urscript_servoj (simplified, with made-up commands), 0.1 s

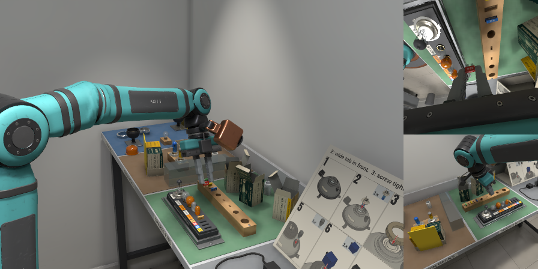R joints -38 1 101 -22 89 119, 559 277 106, 8 -42 -91, 98 19 0, 18. Camera 287 -697 636, 24 90 -36, 97 -25 2
servoj([-0.6549, 0.0221, 1.7631, -0.3869, 1.5618, 2.0737])
rq_move(212)

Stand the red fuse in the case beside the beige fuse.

servoj([-0.5852, -0.0704, 1.8756, -0.4047, 1.5201, 2.0183])
rq_move(222)
